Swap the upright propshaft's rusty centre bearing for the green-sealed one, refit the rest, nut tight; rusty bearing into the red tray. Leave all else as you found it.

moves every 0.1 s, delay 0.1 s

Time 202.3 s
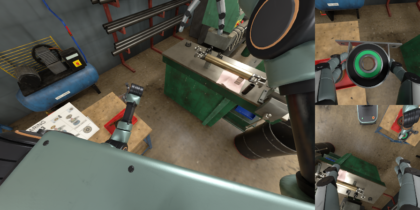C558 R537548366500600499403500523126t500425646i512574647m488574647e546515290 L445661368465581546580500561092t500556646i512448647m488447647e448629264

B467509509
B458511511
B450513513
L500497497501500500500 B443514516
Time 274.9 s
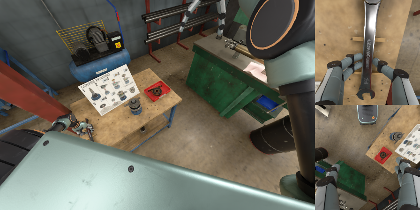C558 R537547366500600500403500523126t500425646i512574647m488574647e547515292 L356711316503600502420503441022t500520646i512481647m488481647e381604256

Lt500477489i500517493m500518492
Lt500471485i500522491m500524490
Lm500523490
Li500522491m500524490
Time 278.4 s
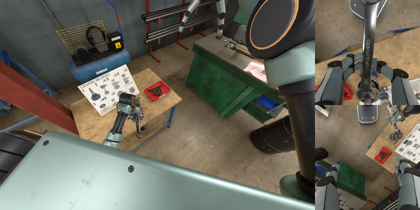C558 R537547366500600500403500523126t500425646i512574647m488574647e546515291 L458675330504600501403504476019t500518644i512482646m488482646e437631253

hold
hold
L500499503501501500500
L499499507
L498499510500501500500
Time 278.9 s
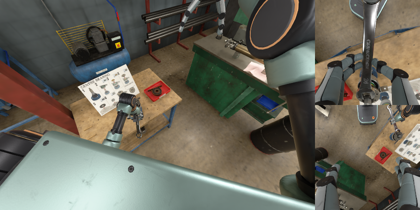C558 R537547366500600500403500523126t500425646i512574647m488574647e546515291 L458676330504600501403504477019t500518644i512482646m488482646e437631253

L497499511t500473487i500523490
L498498510
L498498507
hold
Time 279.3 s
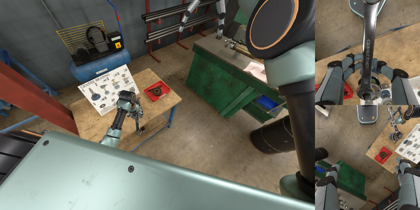C558 R537547366500600500403500523126t500425646i512574647m488574647e546515291 L457676335504600500403504478019t500518644i512482646m488482646e436631258

L498498499
L496498498501501500500
L494498498501503500500
L491498498500507500500
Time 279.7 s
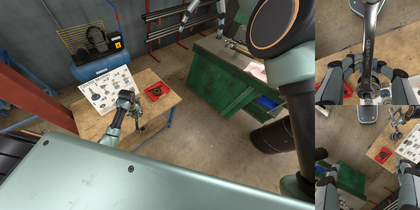C558 R537547366500600500403500523126t500425646i512574647m488574647e546515291 L455676336504600501403504478019t500518644i512482646m488482646e434631259

L489498498500509500500
L488498499500510500500
L489498500500509500500
L491498500500508501500
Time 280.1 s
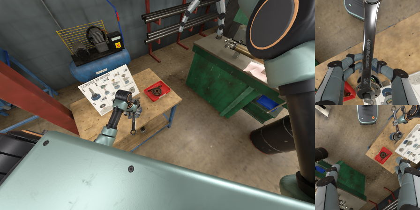C558 R537547366500600500403500523126t500425646i512574647m488574647e546515292 L451676336504600500401504490019t500518644i512482646m488482646e429630259

L493498499500506502500
L496497499500504503500
L498497498499502503500
L500497499500501501500
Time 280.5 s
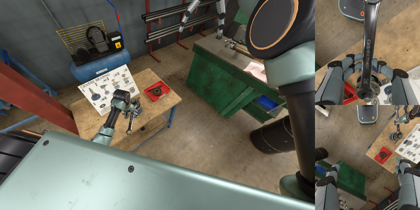C558 R537547366500600500403500523126t500425646i512574647m488574647e546515291 L448676335502600500400502500019t500518644i512482646m488482646e427630259

L500498499501501498500
L499499499501500496500
L499499500501500495500
L500499502501500498500
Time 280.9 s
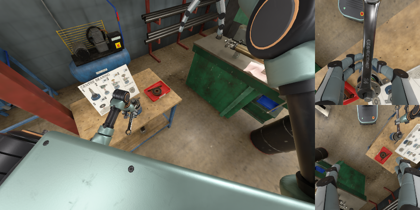C558 R537547366500600500403500523126t500425646i512574647m488574647e546515291 L447676336504600500400504501019t500518644i512482646m488482646e425629259

L500498505500500502500
hold
hold
hold
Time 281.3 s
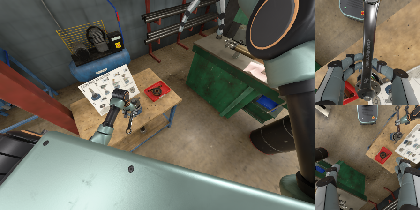C558 R537547366500600500403500523126t500425646i512574647m488574647e546515291 L447676337504600500400504501019t500518644i512482646m488482646e425629261

hold
hold
hold
L500498499
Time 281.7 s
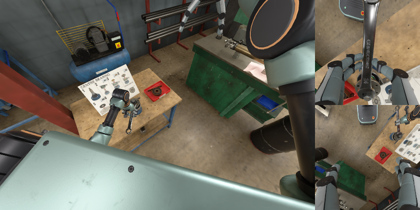C558 R537547366500600500403500523126t500425646i512574647m488574647e546515291 L447676337504600500400504501019t500518644i512482646m488482646e425629261

hold
hold
L500498499
hold
hold
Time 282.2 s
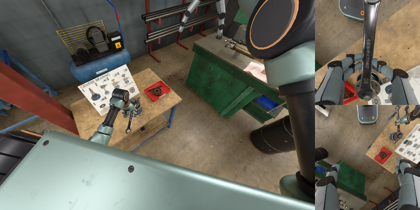C558 R537547366500600500403500523126t500425646i512574647m488574647e546515291 L447676337504600500400504501019t500518644i512482646m488482646e425629261

L501498500
L500498502
L499498504
L499498504500501500500
L499498504
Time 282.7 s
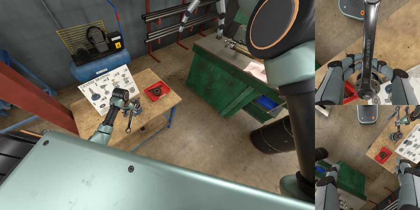C558 R537547366500600500403500523126t500425646i512574647m488574647e546515291 L447676339504600500400504501019t500518644i512482646m488482646e425629262

L499498503
L498498501501502501500
L498497500501503501500
L497497500500503500500
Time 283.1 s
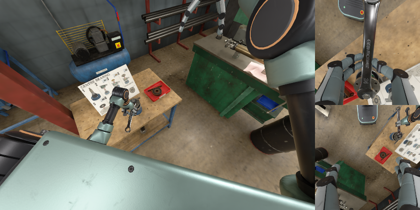C558 R537547366500600500403500523126t500425646i512574647m488574647e546515291 L446676340504600500400504503019t500518644i512482646m488482646e424628264

L496498501500504500500
L495498501500505500500
L494498501501505500500t500474487m500525489
L493498501501506500500
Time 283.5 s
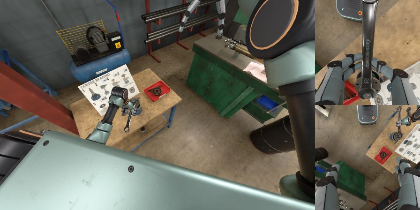C558 R537547366500600500403500523126t500425646i512574647m488574647e546515292 L444676341504600499400504509019t500517644i512482646m488482646e422628264

L492498501501506500500
L492498501500506501500
L492498502500506501500
L492498502501506501500
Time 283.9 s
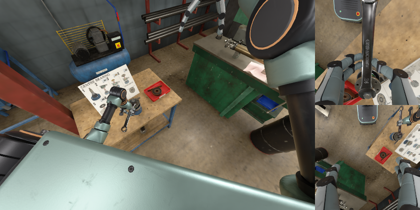C558 R537547366500600500403500523126t500425646i512574647m488574647e546515292 L442676341504600499402504517019t500517644i512482646m488482646e420627265

L491498502501506500500
L491498502501506500500
L491498503501506501500
L491498503500506501500i500525489m500525488
